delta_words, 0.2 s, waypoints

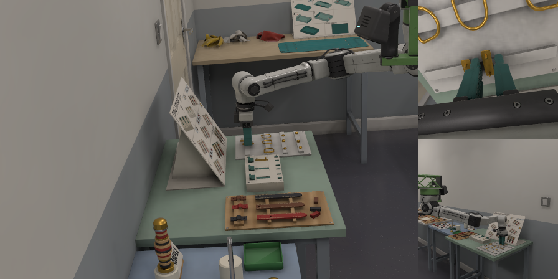R 77 783 1983, 0 100 0, -8 0 -100, 22. Base. Camera 805, -3 36 93, 100 9 0

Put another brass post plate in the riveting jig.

R down 3 tipaway 0
